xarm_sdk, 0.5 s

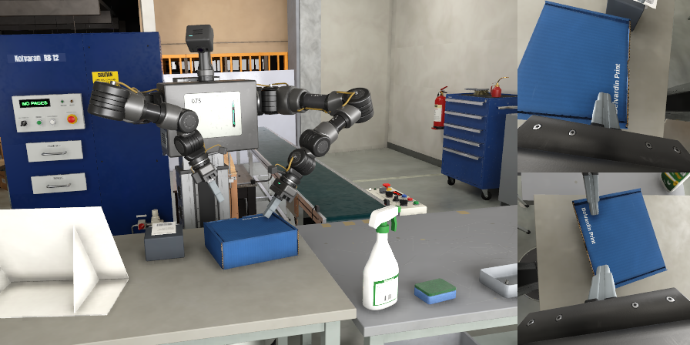R 403 -69 205, 23 38 -89, 97 -8 22, 0. L 431 85 138, -4 -60 -80, -100 7 -1, 0. Base. Camera 1788 -453 626, -91 34 -23, 36 93 -3
right.set_servo_cartesian([402.6, -68.7, 205.4, 166.1, -23.0, 91.1])
right.set_gripper_position(0)
left.set_servo_cartesian([431.2, 85.3, 137.7, -179.5, -37.3, -94.5])
left.set_gripper_position(0)
base.move(0.0, 0.0, 0.0)

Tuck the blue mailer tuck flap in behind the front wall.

right.set_servo_cartesian([404.1, -74.9, 220.1, 173.6, -29.2, 79.3])
right.set_gripper_position(247)
left.set_servo_cartesian([439.3, 93.2, 185.0, -180.2, -36.1, -93.5])
left.set_gripper_position(100)
base.move(0.1, 0.0, 0.0)
